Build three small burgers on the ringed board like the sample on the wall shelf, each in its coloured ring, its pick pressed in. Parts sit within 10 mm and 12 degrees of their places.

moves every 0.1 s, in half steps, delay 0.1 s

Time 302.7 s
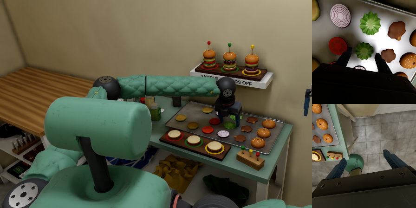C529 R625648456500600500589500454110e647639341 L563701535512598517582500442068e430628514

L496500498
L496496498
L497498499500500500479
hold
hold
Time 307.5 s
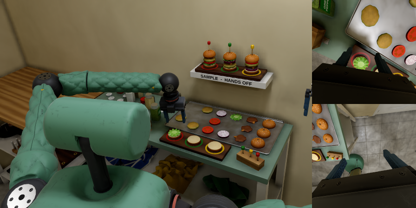C529 R625648456500600500589500454110e647640341 L500689538505599511598497480068e373617515

L509506538494464502500
L507506539493464500500
L504508538493466500500
L507508539493466500500
L510506542493464500500
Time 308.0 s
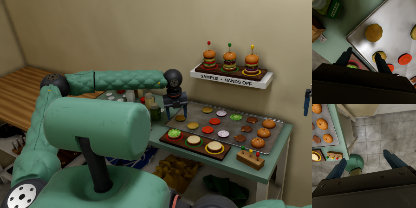C529 R625648456500600500589500454110e647640341 L503692549501600505599498512068e379620516

L510506546493464500500
L510508549494468502500
L508508543496480501500
L507504534e535514505
L503498518e527508503
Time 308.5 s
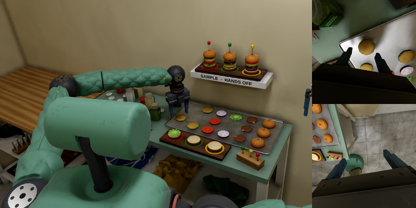C529 R625648456500600500589500454110e647640341 L506695561500600500594500534068e387623518

Le521504502
hold
hold
L499518498
L499536498
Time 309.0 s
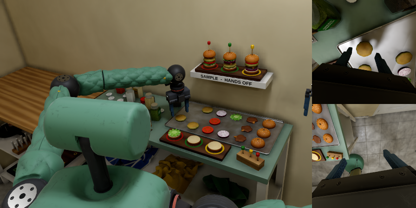C529 R625648456500600500589500454110e647640341 L506697561500600500594500534068e387623518

L499538498
L497524499
L499512498
L498502497
hold
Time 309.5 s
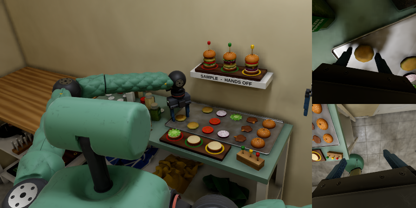C529 R625648456500600500589500454110e647640341 L506702561500600500594500534068e388626518

L497496499500498500481
L497498499
hold
hold
hold
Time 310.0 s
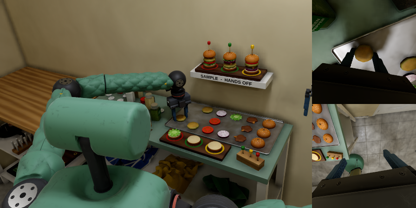C529 R625648456500600500589500454110e647640341 L506702561500600500594500534051e388626518

hold
L501478484500506500500
L504462468500514500500
L508460448500524500500
L511470432500532500497
